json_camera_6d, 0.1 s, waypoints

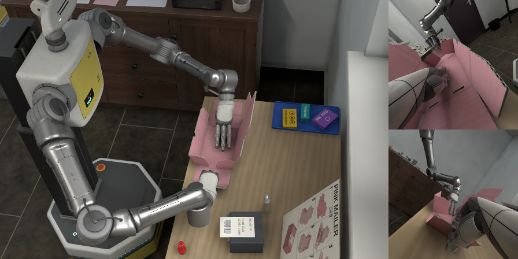R 54 198 1779, 17 17 97, 19 -97 14, 0, tips 17 35 121, 21 49 121, 7 49 68, -11 47 60. L 117 19 2015, 7 75 66, 11 -66 74, 38, tips 32 -108 95, 29 -158 101, 5 -167 109, -19 -156 105. Base. Camera 2259, -6 -65 -76
{"right": {"position": [0.054, 0.198, 1.779], "rotation": [-0.967, -0.158, 0.198, 0.188, -0.972, 0.142], "gripper": 0.000, "thumb": [0.017, 0.035, 0.121], "index": [0.021, 0.049, 0.121], "middle": [0.007, 0.049, 0.068], "ring": [-0.011, 0.047, 0.060]}, "left": {"position": [0.117, 0.019, 2.015], "rotation": [-0.991, -0.025, 0.131, 0.115, -0.665, 0.738], "gripper": 0.038, "thumb": [0.032, -0.108, 0.095], "index": [0.029, -0.158, 0.101], "middle": [0.005, -0.167, 0.109], "ring": [-0.019, -0.156, 0.105]}, "base": [0.000, 0.000, 0.000]}

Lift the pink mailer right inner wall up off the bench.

{"right": {"position": [0.052, 0.211, 1.769], "rotation": [-0.967, -0.162, 0.198, 0.194, -0.969, 0.154], "gripper": 0.000, "thumb": [0.019, 0.056, 0.113], "index": [0.025, 0.030, 0.107], "middle": [0.007, 0.049, 0.068], "ring": [-0.011, 0.046, 0.061]}, "left": {"position": [0.114, 0.036, 2.017], "rotation": [-0.992, -0.033, 0.121, 0.108, -0.716, 0.690], "gripper": 0.022, "thumb": [0.029, -0.102, 0.104], "index": [0.029, -0.157, 0.103], "middle": [0.005, -0.147, 0.127], "ring": [-0.020, -0.156, 0.106]}, "base": [0.000, 0.000, 0.001]}
